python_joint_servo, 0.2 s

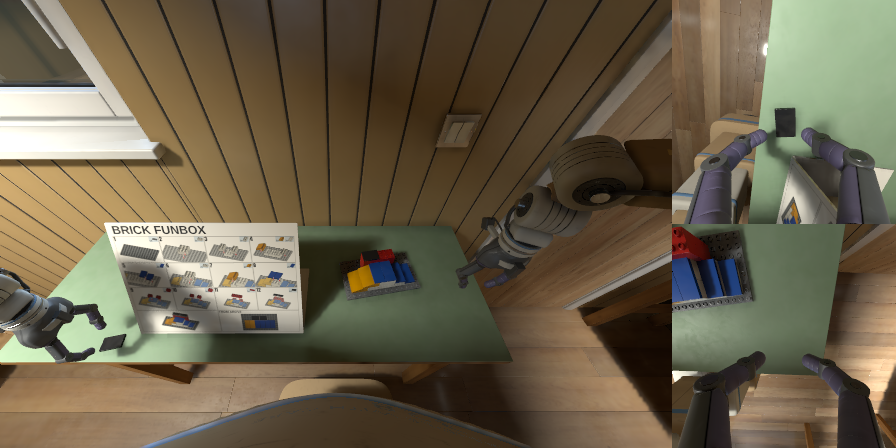R joints 109 48 -120 118 -70 3 -113, 338 -323 152, 0 0 -100, 0 -100 0, 42, tips 0 -30 146, 0 29 146. L joints 100 85 -128 94 -60 -1 -70, 249 569 57, 0 0 -100, 98 21 0, 39, tips 0 28 146, 0 -27 147. Torso joints 559. Base. Head 0 48. Camera 96 1 627, 67 0 -74, 0 -100 0
right.servo_j([1.896, 0.845, -2.096, 2.055, -1.220, 0.049, -1.978])
right.gripper.move(0.042)
right.move_thumb(0.000, -0.030, 0.146)
right.move_index(0.000, 0.029, 0.146)
left.servo_j([1.738, 1.485, -2.242, 1.640, -1.053, -0.020, -1.218])
left.gripper.move(0.039)
left.move_thumb(0.000, 0.028, 0.146)
left.move_index(0.000, -0.027, 0.147)
torso.move(0.559)
base.move(0.000, 0.000, 0.000)
head.move(-0.002, 0.837)

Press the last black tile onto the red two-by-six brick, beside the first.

left.servo_j([1.738, 1.482, -2.241, 1.642, -1.054, -0.021, -1.213])
head.move(-0.002, 0.839)
